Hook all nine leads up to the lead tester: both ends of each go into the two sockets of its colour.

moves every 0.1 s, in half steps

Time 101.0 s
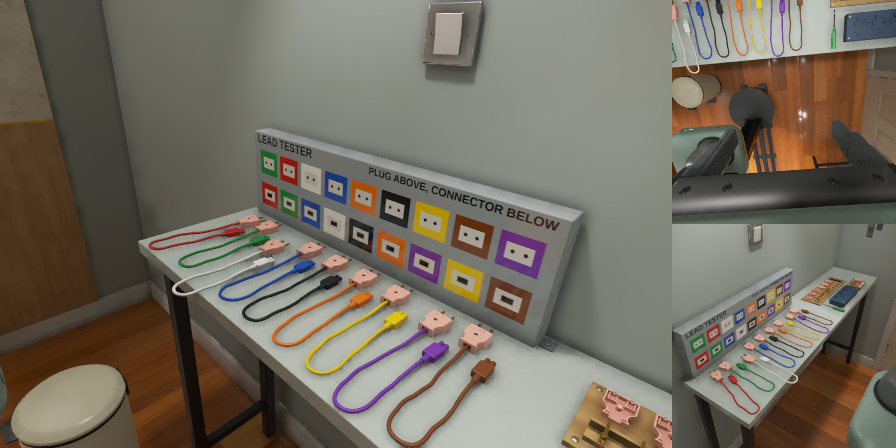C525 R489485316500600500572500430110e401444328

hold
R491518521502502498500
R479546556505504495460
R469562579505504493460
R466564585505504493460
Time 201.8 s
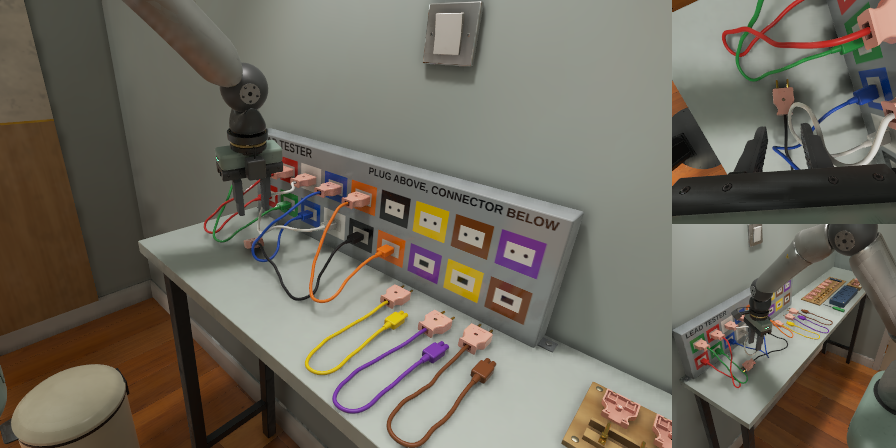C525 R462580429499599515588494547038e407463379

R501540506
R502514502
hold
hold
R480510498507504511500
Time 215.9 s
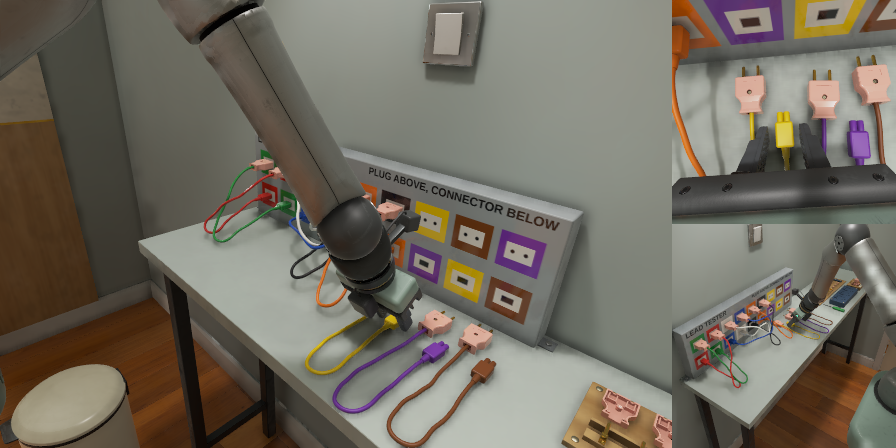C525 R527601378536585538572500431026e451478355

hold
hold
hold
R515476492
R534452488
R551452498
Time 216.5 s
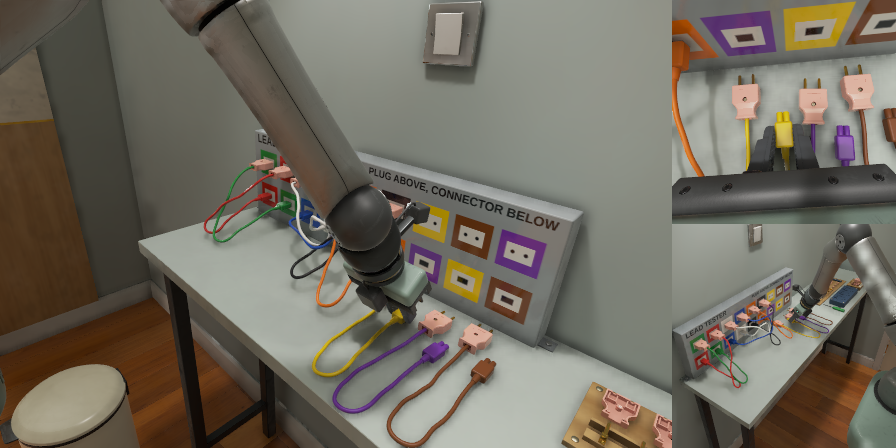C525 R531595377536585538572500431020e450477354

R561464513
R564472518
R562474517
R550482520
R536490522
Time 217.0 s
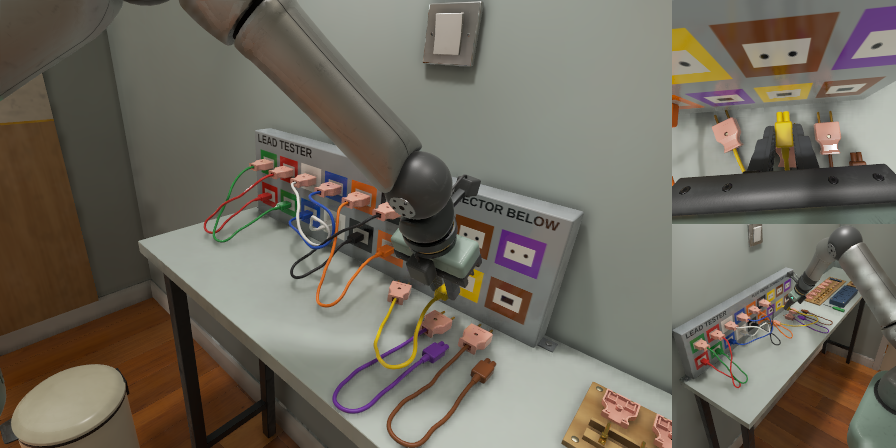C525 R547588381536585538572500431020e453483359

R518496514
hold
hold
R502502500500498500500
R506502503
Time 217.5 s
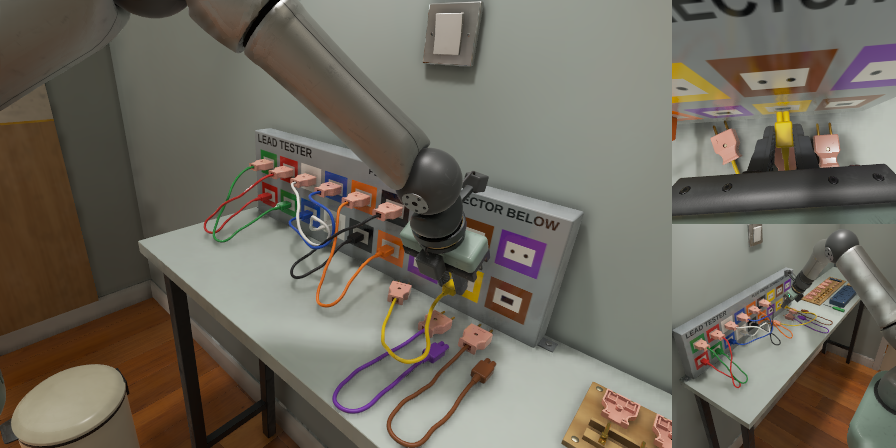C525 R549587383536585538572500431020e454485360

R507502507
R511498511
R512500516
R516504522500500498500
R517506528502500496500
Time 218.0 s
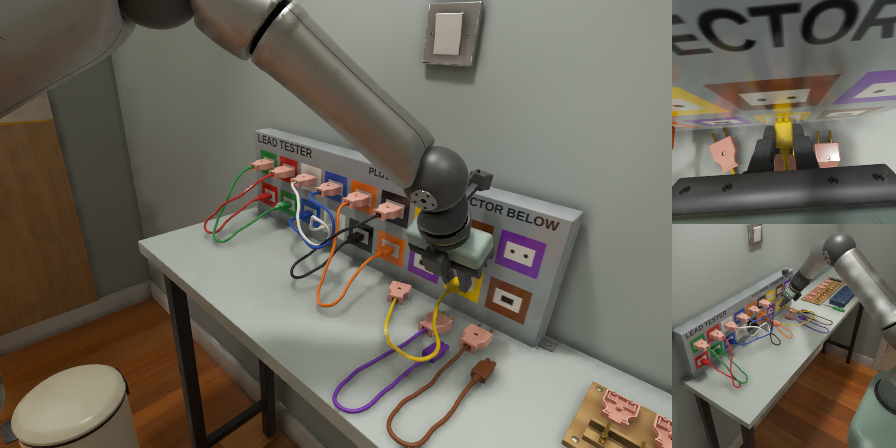C525 R552587385536585538573500431020e455488362

R518508532504500496500
R515508530
R511506523
R505504511502500498500
R498502500500498500500
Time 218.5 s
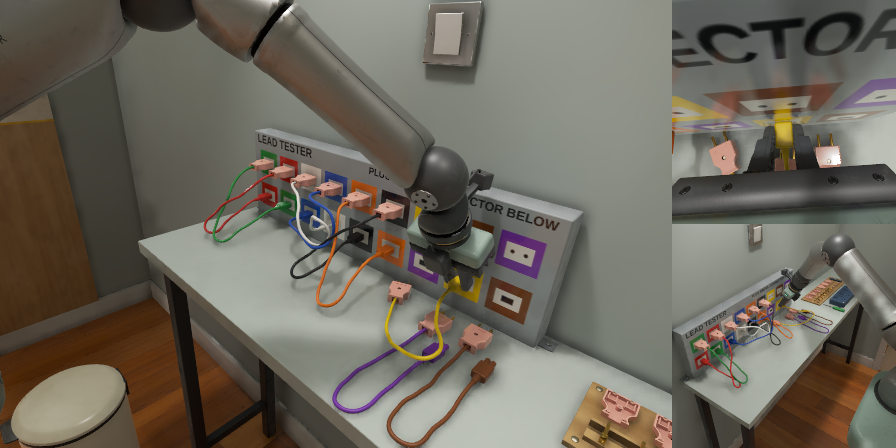C525 R552587386537585538572500431020e455488362

R496500498
hold
hold
R496500500500500502512
hold
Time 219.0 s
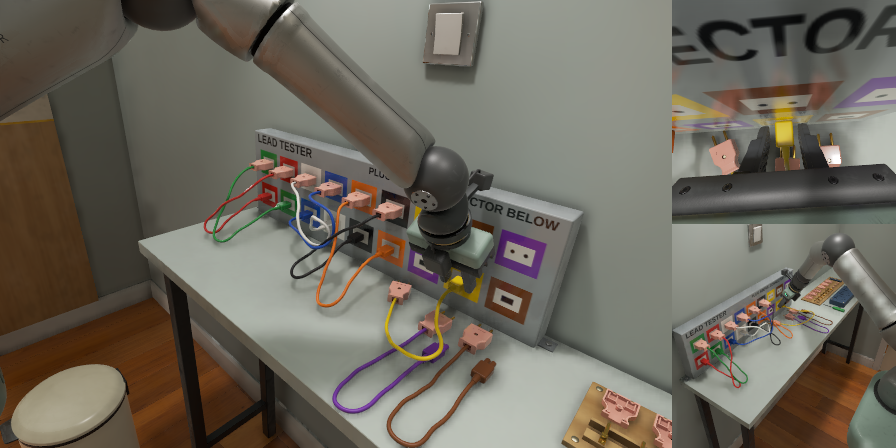C525 R552587386536585538572500431032e455488362

hold
hold
R493486493500498500500
R476460481
R456462483500488500506
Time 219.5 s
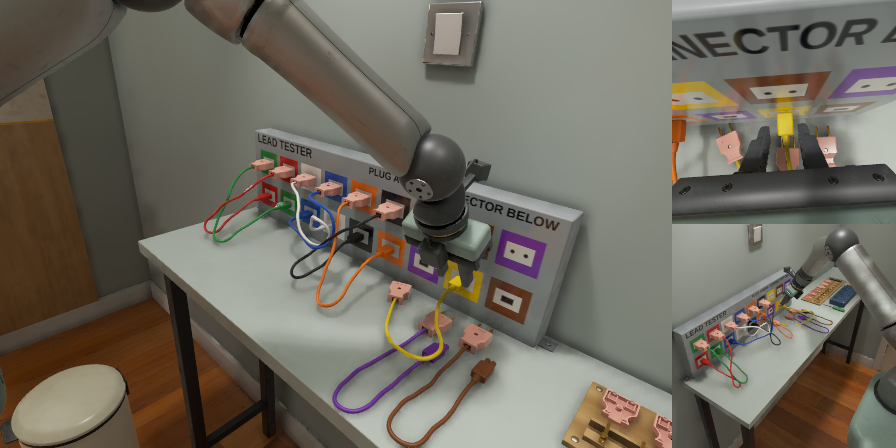C525 R548582383536585539574500432033e452484361

R437496503498474502500
R430528516498466502500
R427536520498462502500e498488484
R437540521498466502500e503498488
R457550525498474502500e512514501
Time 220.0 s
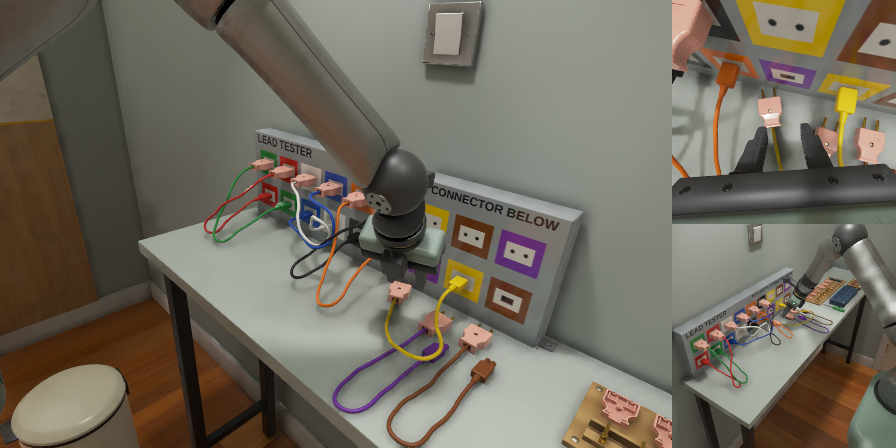C525 R530590388522586546591500458038e450478357

R473544523498484502500e513520508
R489522511
hold
hold
hold
R505514509
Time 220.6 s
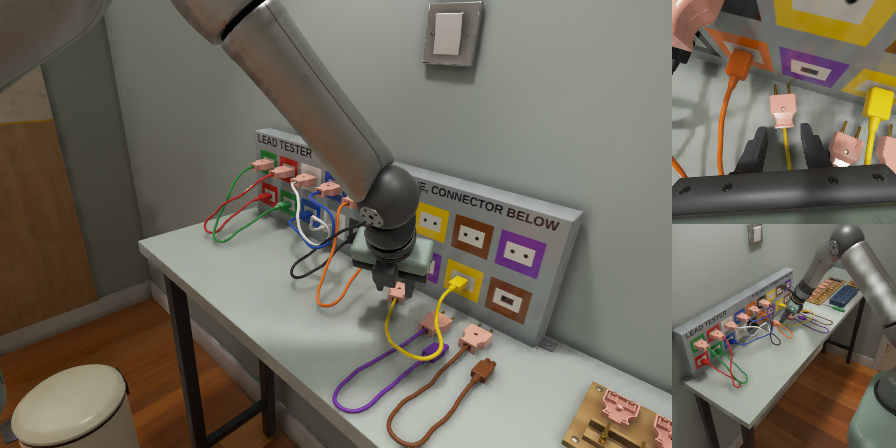C525 R528594390519587546593500462038e452481358

R508530517
R508532517500502500500
R507524513
R503512506
hold
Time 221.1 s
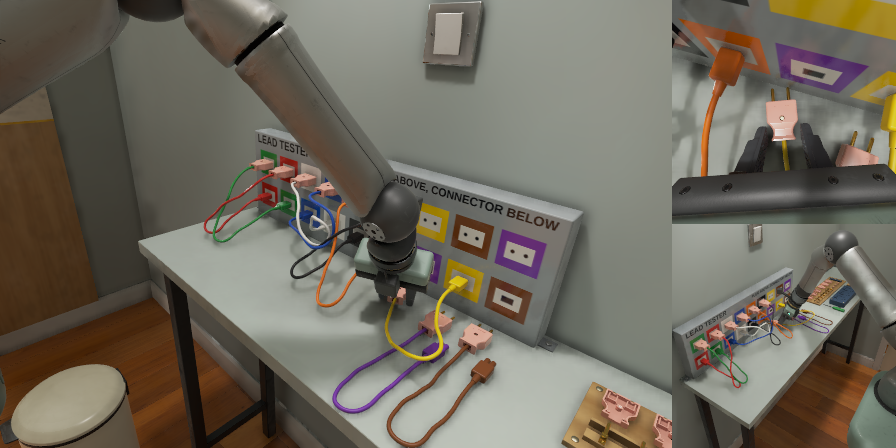C525 R530601393519587546592500462038e454486360

hold
R500500500500500500462
hold
hold
hold
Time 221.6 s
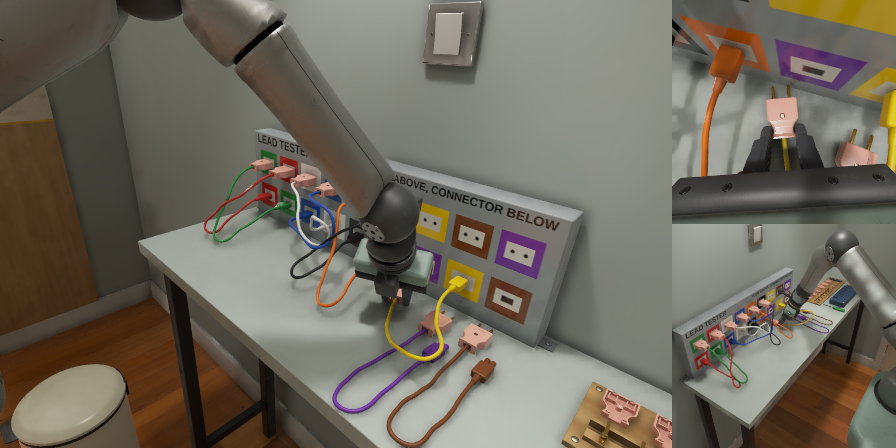C525 R529601393519587546592500462026e454486360

hold
hold
R497470490502508500500
R491438475502516500500
R493414475500524500500
R501402490498530502500
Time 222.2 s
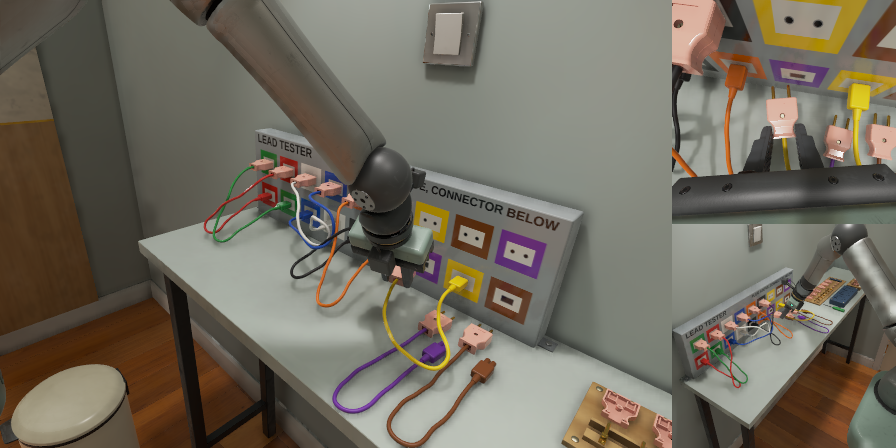C525 R528589389524586544587500452026e448477359

R501400494498532502500
R499410494500532500500
R508436501500524500500
R513464512500516500500
R511486509500508500500
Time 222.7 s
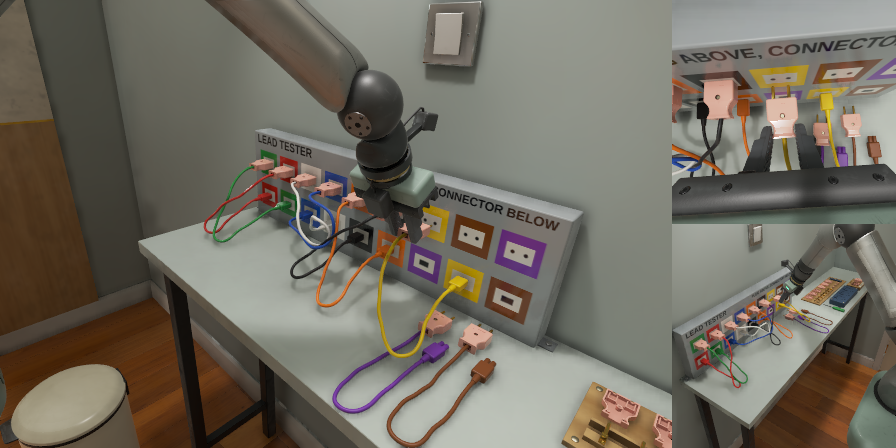C525 R530568390534587536572501431026e435468363

hold
hold
hold
R502500504
R503500506498500500500
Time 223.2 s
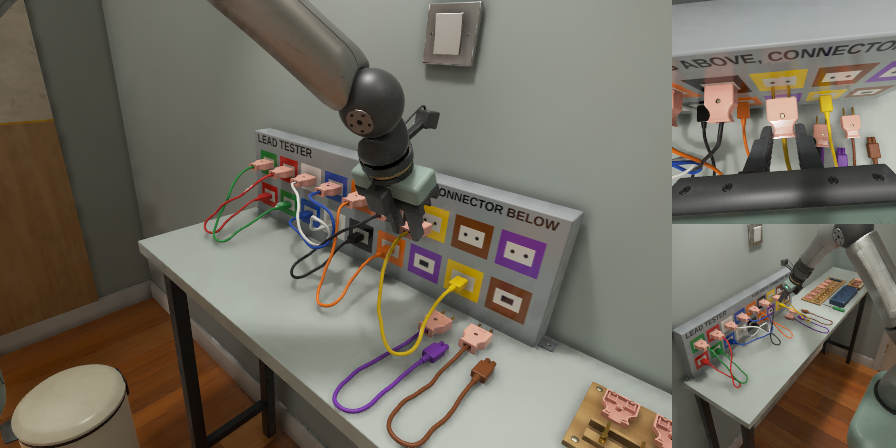C525 R531568390534587536572500431026e435468363

R505500509
R509500511
R515500514
R516502518
R516502520502500498500
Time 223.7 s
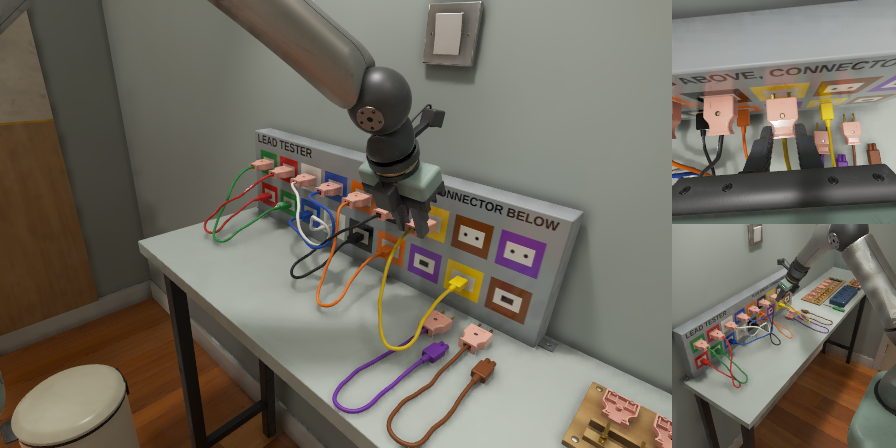C525 R533568393534587535572500431026e436470366

R517504526e512510499
R519506530504500496500e514512502
R522508535
R518508532
R517506528
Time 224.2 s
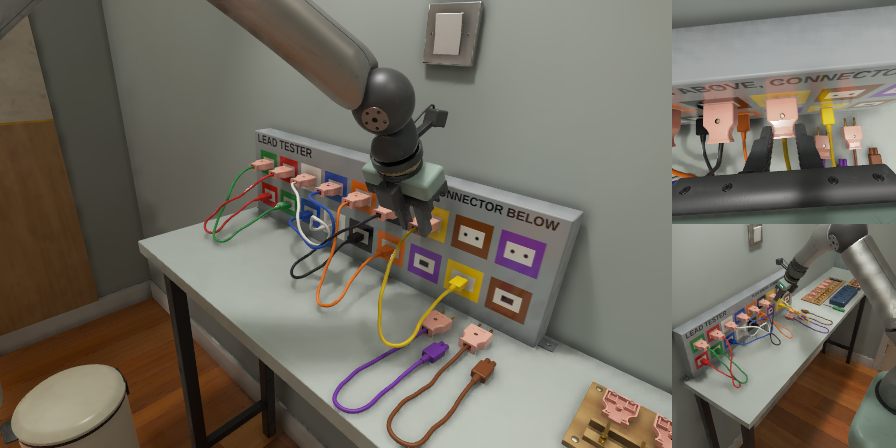C525 R534568394534587535572500430026e437472366

R508504515502498496500
R498500500500498498500
R496500498500498500500
R496500498
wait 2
R496500500500498500512
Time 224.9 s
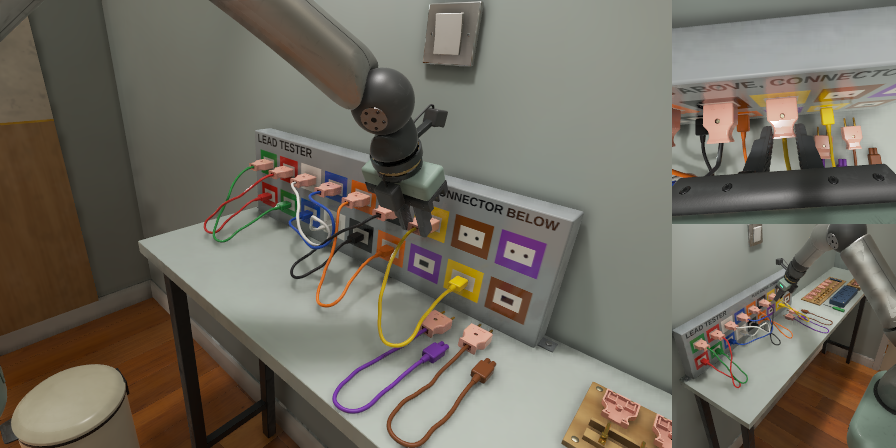C525 R534568394535587535572500430026e437471366

hold
hold
hold
R495486491
R482458478
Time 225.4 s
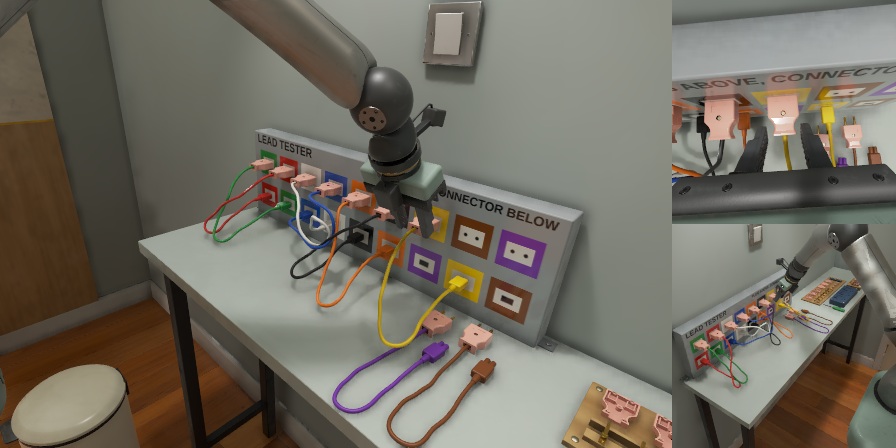C525 R533567393534587535572500431038e436470365

R475466459504502496500
R475512437509504493500
R483548423511504489493
R483560422512504487500
R481560423511504489500
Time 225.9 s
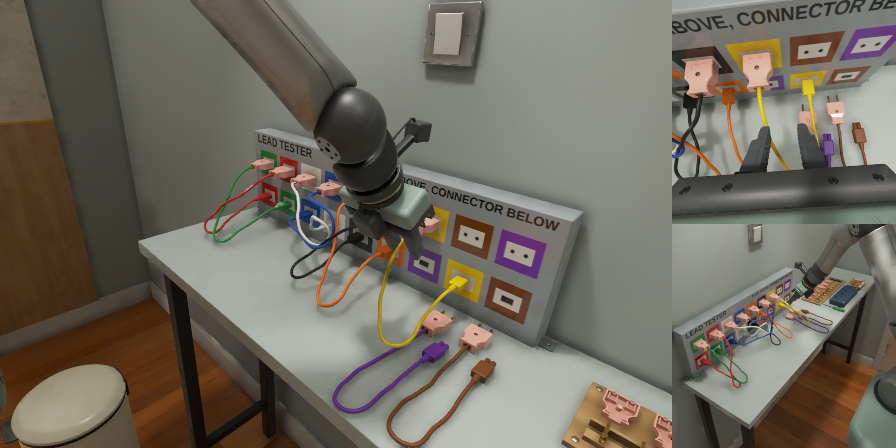C525 R528569378541582540570500429031e436463352

R481562423509504489500
R481562423512504487500
R483562423512504487500
R485562422512504487500
R483560422512504487500
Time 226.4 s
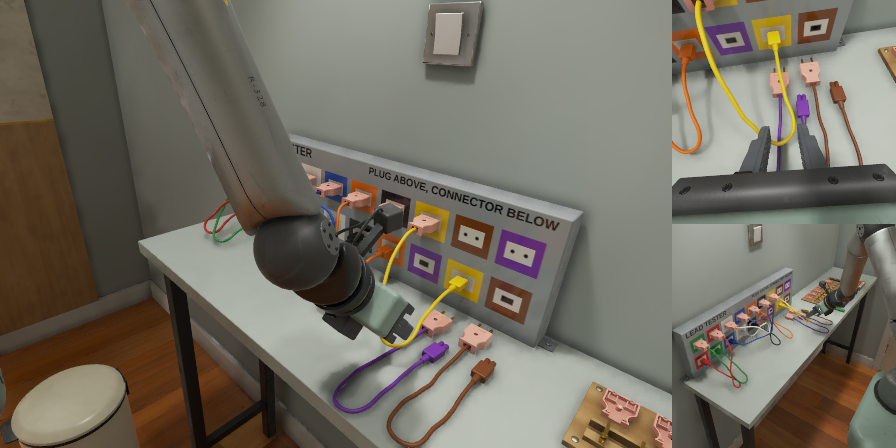C525 R522588355552571547567500425031e447469341

R494556445509504489500
R518548486
R534532520
R538514533500500500500
R540504537
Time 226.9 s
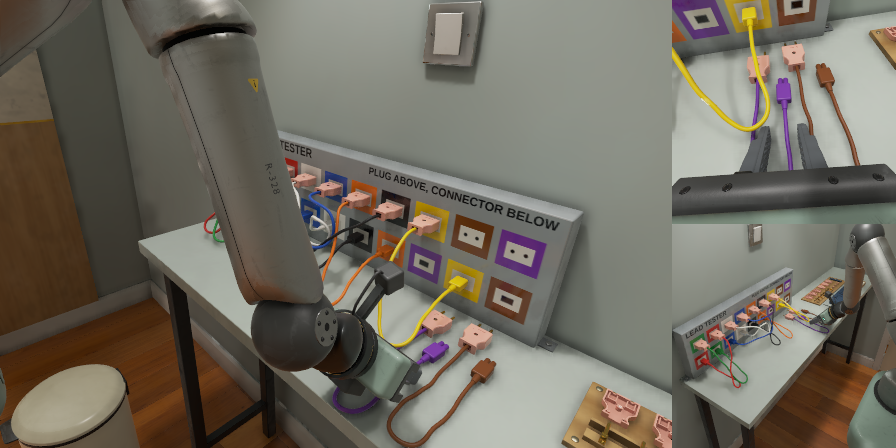C525 R526599351557566549565500424031e457480341

R542502537
R533500528
R515500514
hold
hold
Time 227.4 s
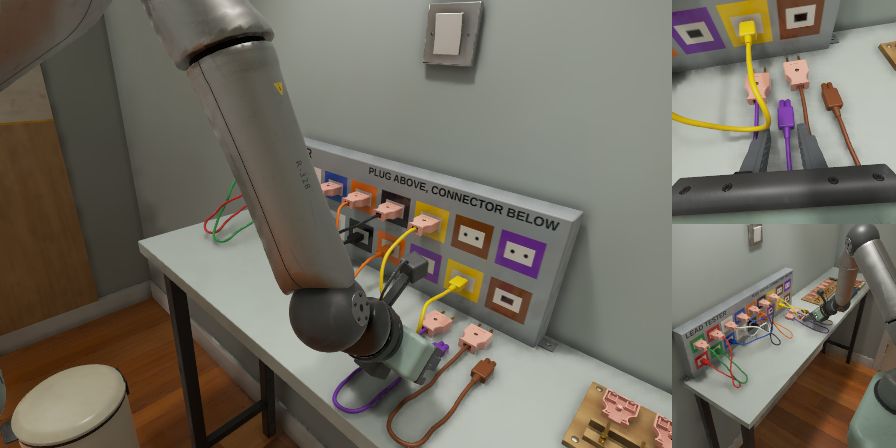C525 R534599357557566549565500424031e458482343

R513500510500502498500
R526502519e506514517
R526504521
R518504516
hold
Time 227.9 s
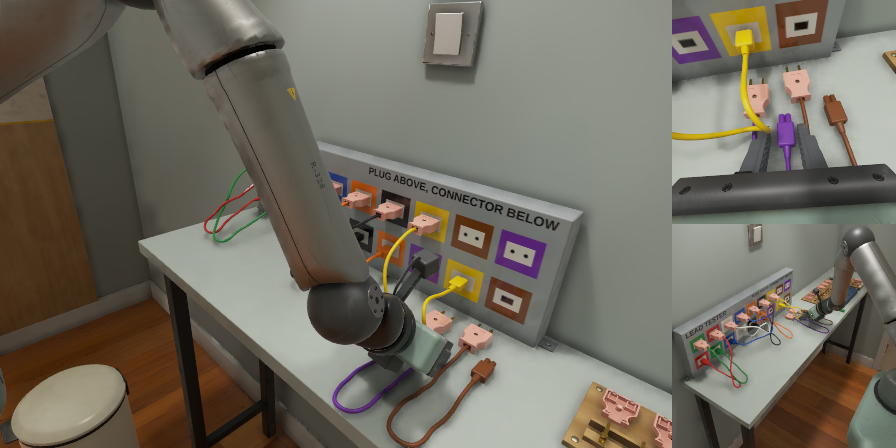C525 R539600361558566549565500424031e459484345

R502500502
R500500500500502500469
hold
hold
hold
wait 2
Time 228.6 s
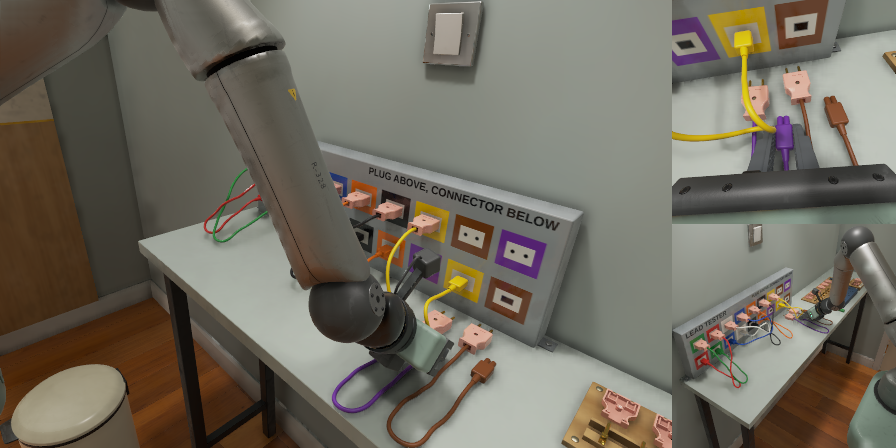C525 R539600362558566548564500423019e459485346

R476498479500490500500
R452498460500482500500
R438498461502478500500
R432498480502478500500
R437500509500480500500
